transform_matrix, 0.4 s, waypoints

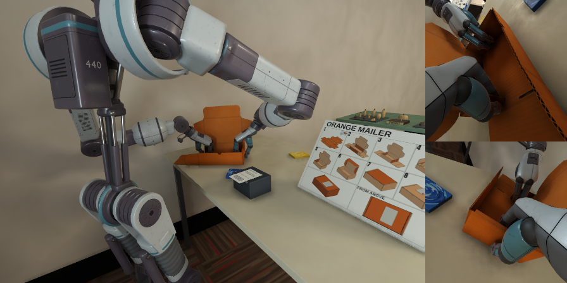R 646 -119 27, 0 0 -100, -32 95 0, 4, tips 21 46 152, 30 70 153, 6 71 153. L 596 107 23, 33 17 -93, -47 88 0, 0, tips 20 -46 152, 26 -63 152, 6 -63 154. Base. Camera -433 -581 481, 82 50 -29, 50 -86 -9
right matrix: -0.946 -0.325 -0.004 0.646 -0.325 0.946 0.000 -0.119 0.004 0.001 -1.000 0.027; gripper: 0.004; thumb: 0.021 0.046 0.152; index: 0.030 0.070 0.153; middle: 0.006 0.071 0.153
left matrix: -0.821 -0.468 0.327 0.596 -0.435 0.884 0.172 0.107 -0.369 -0.001 -0.929 0.023; gripper: 0.000; thumb: 0.020 -0.046 0.152; index: 0.026 -0.063 0.152; middle: 0.006 -0.063 0.154
base: 0.000 0.000 0.000

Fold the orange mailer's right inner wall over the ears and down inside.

right matrix: -0.945 -0.326 -0.006 0.647 -0.326 0.945 -0.001 -0.118 0.006 0.001 -1.000 0.025; gripper: 0.007; thumb: 0.021 0.045 0.151; index: 0.029 0.072 0.152; middle: 0.006 0.073 0.152
left matrix: -0.826 -0.468 0.315 0.596 -0.433 0.884 0.178 0.109 -0.361 0.010 -0.932 0.005; gripper: 0.001; thumb: 0.025 -0.074 0.140; index: 0.028 -0.048 0.146; middle: 0.007 -0.053 0.149
